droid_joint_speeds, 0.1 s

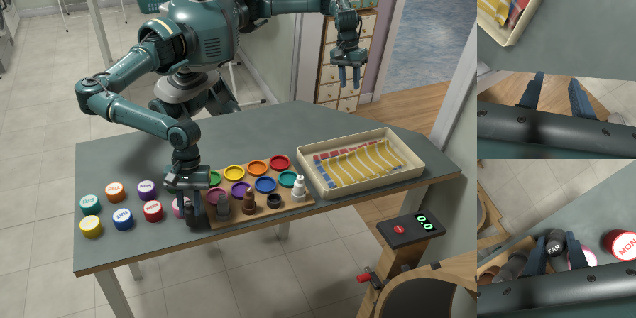R joints 99 76 -101 89 -104 81 -114, 478 -528 70, 18 -24 -95, -78 -62 0, 29. L joints 95 36 -83 91 83 -91 -38, 544 159 144, 24 -1 -97, -97 5 -25, 39. Torso joints 293. Base. Camera 1006 -916 822, -50 55 -67, 75 66 -2

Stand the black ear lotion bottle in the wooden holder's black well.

[0.21, 0.01, 0.15, 0.00, 0.05, 0.34, -0.09, 0.78, 0.00, 0.00, 0.00, 0.00, 0.00, 0.00, 0.00, 0.65, 0.001, 0.000, 0.000, 0.00]
